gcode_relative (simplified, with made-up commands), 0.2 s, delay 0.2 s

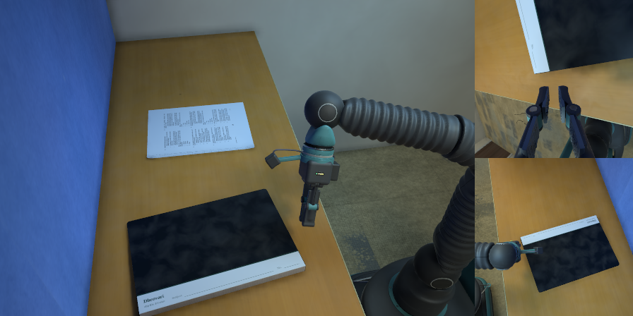R 477 5 830, 18 48 -86, -5 -87 -49, 13. Camera 706 507 1540, -11 -70 -71, -99 16 0

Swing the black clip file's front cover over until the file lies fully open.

G91 G1 X-3.9 Y7.8 Z-7.3 A11.1 B-3.0 C-8.4 S13.4
